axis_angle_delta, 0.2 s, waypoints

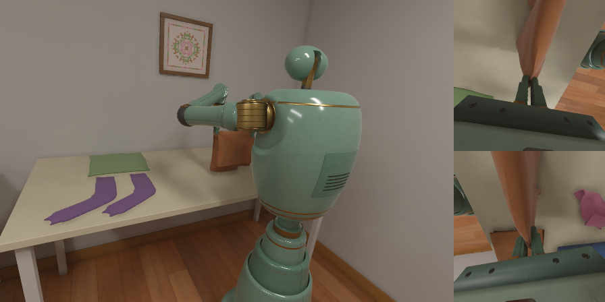R 507 -121 236, 0 0 -100, 100 6 0, 8. L 502 126 264, 2 0 -100, -100 -4 -2, 7. Base. Camera -575 712 564, 81 -50 -31, -49 -86 11

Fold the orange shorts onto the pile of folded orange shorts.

right position: -0.1 0.0 2.8; rotation: -0.09 0.04 1.00 1.3; gripper: 0.7
left position: 0.0 -0.1 2.8; rotation: 0.06 0.91 -0.41 0.5; gripper: 0.6
base: 0.0 0.0 0.0
